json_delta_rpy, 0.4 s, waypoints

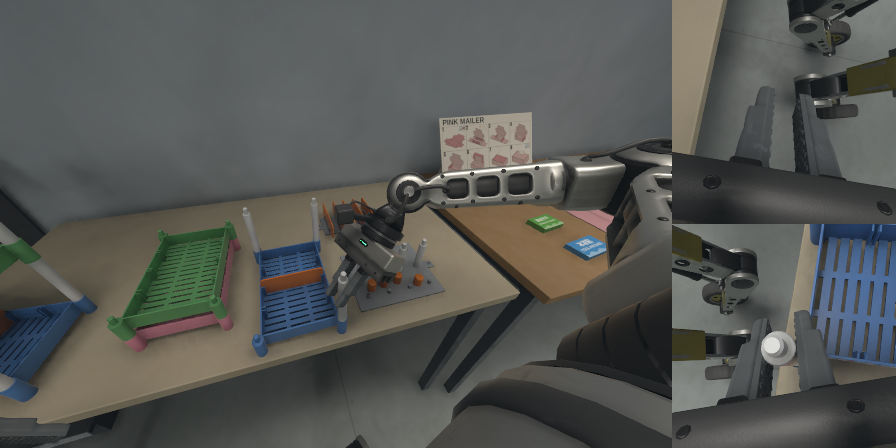R 320 -166 131, -5 64 -76, 100 8 0, 17. L 298 190 156, -15 -55 -82, -96 27 0, 16. Base. Head -30 37. Camera 115 -44 469, 69 -40 -61, -50 -86 0

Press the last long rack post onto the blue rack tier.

{"right": {"position": {"x": 0.7, "y": -5.3, "z": 4.7}, "rotation": {"roll": -0.1, "pitch": 0.0, "yaw": 0.0}, "grip": 0.25}, "left": {"position": {"x": 0.3, "y": 0.0, "z": -0.3}}, "base": {"forward": 0.1, "left": 0.0, "turn_left": 0.0}}
